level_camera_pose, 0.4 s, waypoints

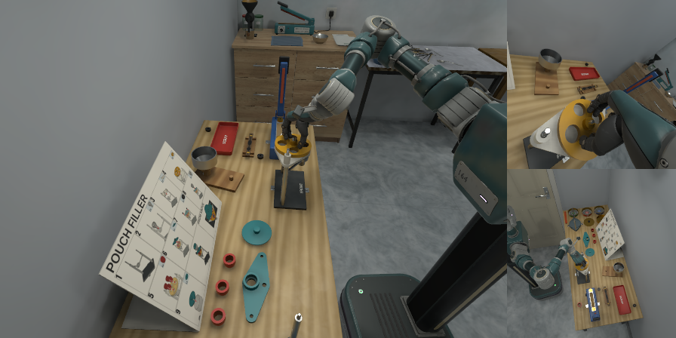R 133 507 734, -4 100 1, -53 -3 85, 46, tips 15 16 124, 24 77 125, 6 77 125, -10 40 62, -22 39 58. Base. Camera 734, 0 65 76, 100 0 0
R533627434496600501447497585046t500500500i500500500m500500500r500500500l500500500 B500500500

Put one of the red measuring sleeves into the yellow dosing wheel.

R533626434496600501447497585046r500500504l500501502
